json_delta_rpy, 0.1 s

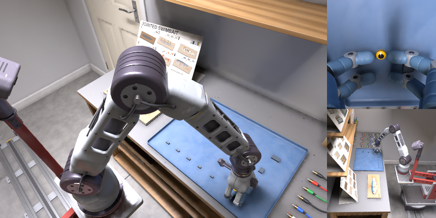R 663 -384 4, 0 -14 -99, 100 0 0, 17, tips 19 -17 130, 18 17 130, -18 17 131, -18 -17 130. Base. Camera 290 -466 806, 44 54 -72, 70 -71 -9

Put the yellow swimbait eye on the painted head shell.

{"arm": {"grip": 0.08, "thumb": {"thumb_x": 0.0, "thumb_y": 2.0, "thumb_z": 0.0}, "index": {"index_x": 0.0, "index_y": -1.0, "index_z": 0.0}, "middle": {"middle_x": 0.0, "middle_y": -2.0, "middle_z": 0.0}, "ring": {"ring_x": 0.0, "ring_y": 2.0, "ring_z": 0.0}}}
